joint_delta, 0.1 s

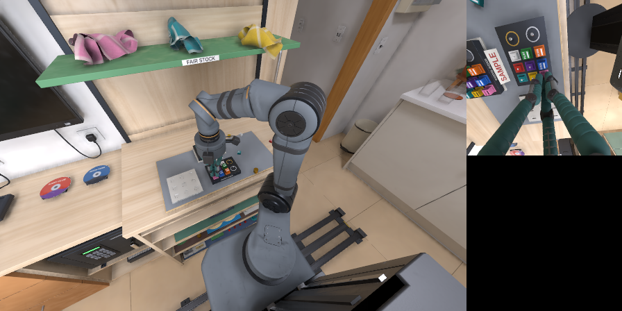R joints 39 -74 -2 116 -22 78 -110, 388 50 59, 1 1 -100, -83 -56 -1, 7. Torso joints 609. Base. Head -24 48. Camera 9 136 582, 62 -28 -74, -41 -91 0

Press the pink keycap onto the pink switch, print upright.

R501500511511510478505501 T499 B500500500
